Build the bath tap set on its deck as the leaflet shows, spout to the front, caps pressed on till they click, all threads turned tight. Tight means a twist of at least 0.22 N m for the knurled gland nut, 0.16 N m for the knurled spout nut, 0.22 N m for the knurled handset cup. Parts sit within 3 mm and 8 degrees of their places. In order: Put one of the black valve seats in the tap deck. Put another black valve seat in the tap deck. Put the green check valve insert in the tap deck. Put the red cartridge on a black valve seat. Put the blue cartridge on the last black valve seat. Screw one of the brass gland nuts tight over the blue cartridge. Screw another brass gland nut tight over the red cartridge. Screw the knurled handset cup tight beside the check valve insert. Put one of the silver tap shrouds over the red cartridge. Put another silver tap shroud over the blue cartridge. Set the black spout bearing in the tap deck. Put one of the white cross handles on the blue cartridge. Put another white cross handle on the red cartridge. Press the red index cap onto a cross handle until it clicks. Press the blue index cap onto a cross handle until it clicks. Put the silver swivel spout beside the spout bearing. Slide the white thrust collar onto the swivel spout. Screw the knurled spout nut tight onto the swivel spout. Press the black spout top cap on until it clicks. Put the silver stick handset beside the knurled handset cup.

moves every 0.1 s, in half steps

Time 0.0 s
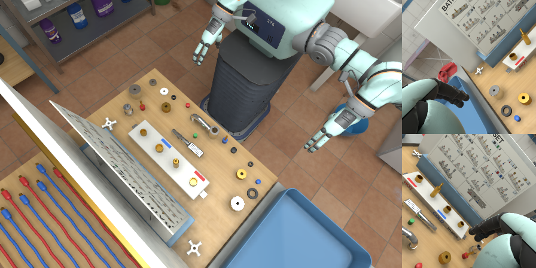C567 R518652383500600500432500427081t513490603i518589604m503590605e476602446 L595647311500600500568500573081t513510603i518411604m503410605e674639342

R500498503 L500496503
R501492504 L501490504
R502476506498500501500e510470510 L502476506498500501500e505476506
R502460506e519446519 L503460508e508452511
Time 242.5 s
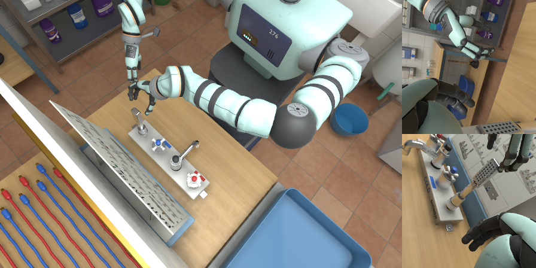C567 R456684383500600500484500401045t512510605i520568606m505568605e458613475 L467662340463586465568499427055t513495604i521427605m505426605e554603299

L551418520i499499500
L558428504
L559444491
L547464487
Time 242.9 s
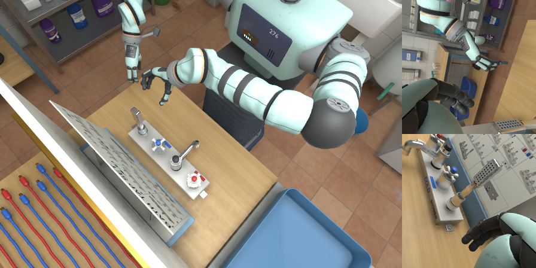C567 R456684383500600500484500401045t512510605i520568606m505568605e458613475 L480648340463586465568500427056t513495604i520426605m505426605e564592295

L530480490
L513492496
L503498500
L500500503499500499500
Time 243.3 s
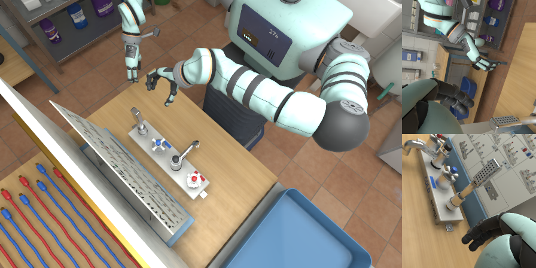C567 R456684383500600500484500401045t512510605i520568606m505568605e458613475 L482647338463586465568499427056t513495604i520426605m505426605e569590294

hold
hold
hold
hold
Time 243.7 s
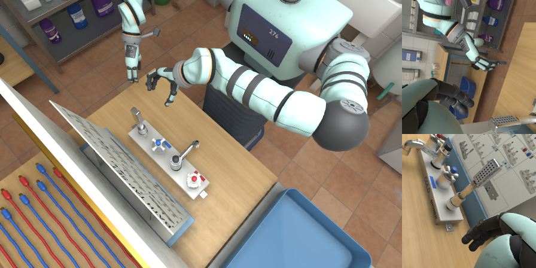C567 R456684383500600500484500401045t512510605i520568606m505568605e458613475 L482647338464586465568499427056t513495604i520426605m505426605e568590294

hold
hold
hold
hold
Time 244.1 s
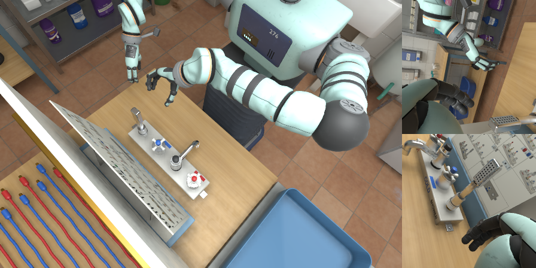C567 R456684383500600500484500401045t512510605i520568606m505568605e458613475 L482647338464586465568499427056t513495604i520426605m505426605e568590294

done
